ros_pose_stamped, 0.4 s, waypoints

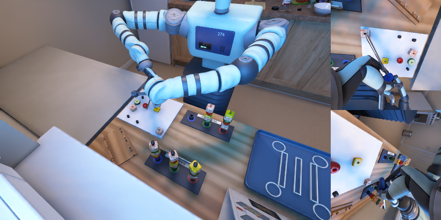R 470 -149 143, 82 19 -54, -38 89 -26, 11, tips 13 23 105, 12 57 105, 6 37 53. L 478 -145 141, -59 -75 -30, -10 -31 95, 15, tips 13 -19 105, 13 -58 105, 5 -36 62. Base. Camera 857 199 634, -52 -38 -77, -51 86 -8
right_pose: {position: {x: 0.4700, y: -0.1491, z: 0.1429}, orientation: {x: -0.236, y: 0.844, z: -0.020, w: 0.481}}
right_gripper: {position: 0.0113}
right_thumb: {thumb_x: 0.0127, thumb_y: 0.0232, thumb_z: 0.1045}
right_index: {index_x: 0.0124, index_y: 0.0569, index_z: 0.1050}
right_middle: {middle_x: 0.0056, middle_y: 0.0372, middle_z: 0.0527}
left_pose: {position: {x: 0.4780, y: -0.1445, z: 0.1410}, orientation: {x: 0.777, y: -0.220, z: -0.224, w: 0.546}}
left_gripper: {position: 0.0152}
left_thumb: {thumb_x: 0.0128, thumb_y: -0.0194, thumb_z: 0.1046}
left_index: {index_x: 0.0126, index_y: -0.0582, index_z: 0.1054}
left_middle: {middle_x: 0.0050, middle_y: -0.0363, middle_z: 0.0624}
base: {forward: 0.0000, left: 0.0000, turn_left: 0.000}

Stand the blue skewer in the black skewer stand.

right_pose: {position: {x: 0.4700, y: -0.1494, z: 0.1428}, orientation: {x: -0.235, y: 0.844, z: -0.020, w: 0.481}}
right_gripper: {position: 0.0000}
right_thumb: {thumb_x: 0.0138, thumb_y: 0.0328, thumb_z: 0.1017}
right_index: {index_x: 0.0145, index_y: 0.0476, index_z: 0.1028}
right_middle: {middle_x: 0.0057, middle_y: 0.0372, middle_z: 0.0526}
left_pose: {position: {x: 0.4780, y: -0.1447, z: 0.1408}, orientation: {x: 0.777, y: -0.220, z: -0.224, w: 0.546}}
left_gripper: {position: 0.0000}
left_thumb: {thumb_x: 0.0128, thumb_y: -0.0249, thumb_z: 0.1038}
left_index: {index_x: 0.0136, index_y: -0.0517, index_z: 0.1047}
left_middle: {middle_x: 0.0047, middle_y: -0.0365, middle_z: 0.0622}
base: {forward: 0.0001, left: 0.0000, turn_left: 0.000}
